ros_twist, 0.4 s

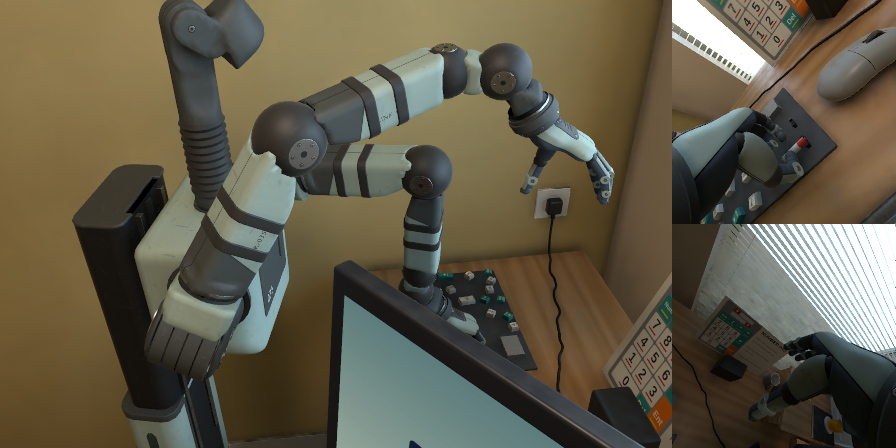R 562 14 565, 0 0 -100, 100 0 0, 81, tips 13 -10 103, 18 89 104, 3 90 105, -11 90 102. L 449 220 29, 1 -1 -100, -97 -25 -1, 10, tips 14 -23 90, 14 -55 92, 5 -36 62, -8 -34 55. Base. Camera 402 -822 1065, -16 81 -56, 99 16 -6

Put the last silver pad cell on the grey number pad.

right_twist: {linear: {x: 0.000, y: 0.000, z: 0.000}, angular: {x: 0.00, y: 0.00, z: 0.00}}
right_gripper: {position: 0.081}
right_thumb: {thumb_x: 0.000, thumb_y: 0.000, thumb_z: 0.000}
right_index: {index_x: 0.000, index_y: 0.000, index_z: 0.000}
right_middle: {middle_x: 0.000, middle_y: 0.000, middle_z: 0.000}
right_ring: {ring_x: 0.000, ring_y: 0.000, ring_z: 0.000}
left_twist: {linear: {x: 0.001, y: 0.000, z: -0.034}, angular: {x: 0.00, y: 0.00, z: -0.01}}
left_gripper: {position: 0.005}
left_thumb: {thumb_x: 0.000, thumb_y: -0.003, thumb_z: 0.000}
left_index: {index_x: 0.001, index_y: 0.004, index_z: -0.001}
left_middle: {middle_x: 0.000, middle_y: 0.000, middle_z: 0.000}
left_ring: {ring_x: 0.000, ring_y: 0.000, ring_z: 0.000}
cmd_vel: {linear: {x: 0.000, y: 0.000}, angular: {z: 0.000}}
